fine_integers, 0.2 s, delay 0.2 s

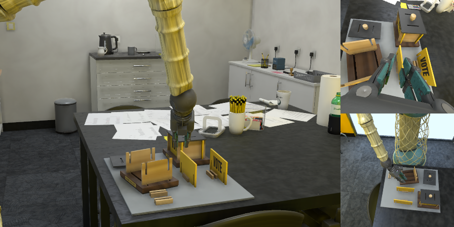R 769 -289 180, 36 51 -78, 82 -58 0, 24. Camera -102 -1468 635, 55 80 -24, 82 -57 1
76886,-28894,18033,-24009,-12404,-8467,2400

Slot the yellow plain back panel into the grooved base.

80598,-29121,16177,-21570,-15242,-7639,2400
